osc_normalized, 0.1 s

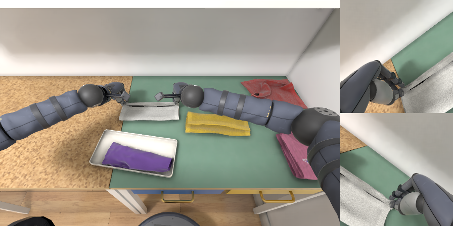R 616 21 864, 18 11 -98, 97 17 19, 0, tips 15 40 125, 23 53 126, 4 50 125, -13 47 122, -28 49 109. L 598 251 862, 19 -8 -98, -98 0 -19, 0, tips 16 -36 125, 26 -51 126, 4 -51 126, -13 -47 122, -27 -49 109. Base. Head 5 52. Camera 125 7 1401, 61 5 -79, 9 -100 0

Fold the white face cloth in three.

[-0.037, -0.002, -0.017, 0.005, -0.004, -0.001, 1.00, 0.000, 0.000, 0.000, 0.000, 0.000, 0.000, 0.000, 0.000, 0.000, 0.000, 0.000, 0.000, 0.000, 0.000, 0.000, -0.038, -0.004, -0.022, -0.002, -0.023, -0.002, 1.00, 0.000, 0.000, 0.000, 0.000, 0.000, 0.000, 0.000, 0.000, 0.000, 0.000, 0.000, 0.000, 0.000, 0.000, 0.000, 0.000, 0.000, 0.000, 0.000, 0.000]
